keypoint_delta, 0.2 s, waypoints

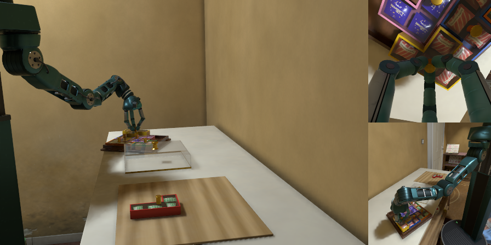R -255 344 1765, 9 99 -6, -97 10 21, 8, tips 0 -12 151, 11 6 152, -11 6 152. Base. Camera 1214, -1 18 98, 100 3 0

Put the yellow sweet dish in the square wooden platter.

R499511500493502501508500498t500508496i482493490m517495491 B500500500
